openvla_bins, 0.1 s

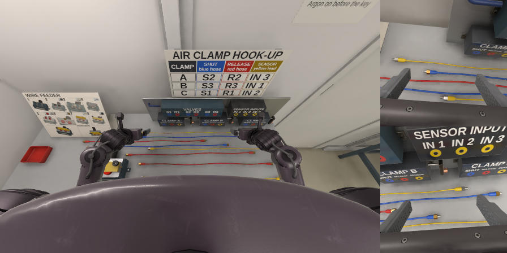R 281 19 668, 0 -14 99, 100 0 0, 110. L -278 19 670, 0 -14 99, 100 0 0, 110. Base. Head 0 60. Camera 778, 0 -50 -87

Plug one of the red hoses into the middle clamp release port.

127 128 128 128 129 130 255 128 129 128 128 127 126 255 128 128 128 128 128
